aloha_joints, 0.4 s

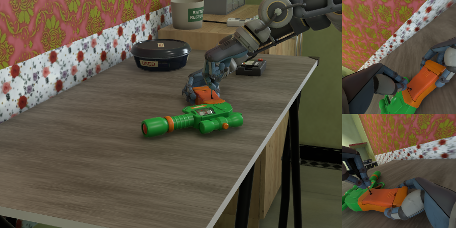R joints 32 80 31 45 42 67 -39, 860 -170 21, -26 85 -45, 96 29 0, 42, tips 13 10 105, 20 64 105, 5 65 105, -9 36 47. L joints -65 71 -74 82 59 31 18, 829 -110 74, 19 -1 -98, -91 -38 -17, 0, tips 12 -37 104, 21 -42 105, 4 -41 105, -8 -36 47. Torso joints 397. Camera 664 1171 446, 19 -93 -33, -98 -20 -2
[-1.142, 1.234, -1.286, 1.428, 1.033, 0.542, 0.318, 0.00, 0.012, -0.037, 0.104, 0.021, -0.042, 0.105, 0.004, -0.041, 0.105, -0.008, -0.036, 0.047, 0.552, 1.392, 0.543, 0.783, 0.740, 1.164, -0.688, 0.52, 0.013, 0.010, 0.105, 0.020, 0.064, 0.105, 0.005, 0.065, 0.105, -0.009, 0.036, 0.047, 0.397]

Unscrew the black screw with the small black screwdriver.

[-1.087, 1.094, -1.124, 1.482, 1.082, 0.407, 0.029, 0.00, 0.013, -0.045, 0.102, 0.019, -0.038, 0.104, 0.005, -0.038, 0.104, -0.008, -0.037, 0.047, 0.554, 1.392, 0.544, 0.785, 0.741, 1.163, -0.691, 0.33, 0.013, 0.026, 0.103, 0.019, 0.055, 0.104, 0.006, 0.057, 0.103, -0.009, 0.036, 0.047, 0.398]
